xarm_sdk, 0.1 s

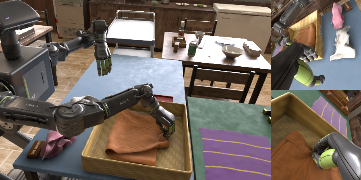R 668 -7 23, 1 0 -100, 100 -4 1, 0, tips 17 49 119, 21 61 125, 4 56 124, -12 55 121, -27 57 109. L 315 219 169, 0 1 -100, -41 91 1, 52, tips 15 -14 124, 21 -80 125, 4 -80 125, -12 -81 122, -28 -83 109. Base. Camera 625 -737 667, -11 85 -52, 99 16 5
right.set_servo_cartesian([668.2, -6.7, 23.0, 179.2, 0.0, 87.8])
right.set_gripper_position(0)
right.move_thumb(16.9, 49.4, 119.1)
right.move_index(21.0, 60.7, 125.1)
right.move_middle(4.3, 56.3, 123.7)
right.move_ring(-12.3, 55.0, 121.4)
right.move_little(-27.3, 56.9, 109.2)
left.set_servo_cartesian([314.8, 219.2, 169.4, 179.7, 0.2, -156.0])
left.set_gripper_position(457)
left.move_thumb(14.9, -13.7, 124.1)
left.move_index(21.1, -80.1, 125.5)
left.move_middle(4.3, -80.5, 125.2)
left.move_ring(-12.2, -81.3, 121.7)
left.move_little(-27.6, -83.0, 109.2)
base.move(0.0, 0.0, 0.0)

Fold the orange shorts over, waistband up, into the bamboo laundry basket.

right.set_servo_cartesian([666.8, -7.0, 18.6, 179.8, 0.1, 87.7])
right.move_thumb(20.0, 72.4, 105.2)
right.move_index(20.1, 37.7, 115.3)
right.move_middle(4.4, 47.3, 119.8)
right.move_ring(-12.3, 53.5, 121.5)
right.move_little(-27.3, 55.5, 109.2)
left.set_servo_cartesian([315.0, 219.0, 169.3, 179.7, 0.2, -155.9])
left.set_gripper_position(456)
left.move_thumb(15.0, -13.4, 124.0)
left.move_index(21.1, -79.9, 125.0)
left.move_middle(4.4, -80.3, 125.2)
left.move_ring(-12.2, -81.6, 121.6)
left.move_little(-27.9, -83.3, 109.0)
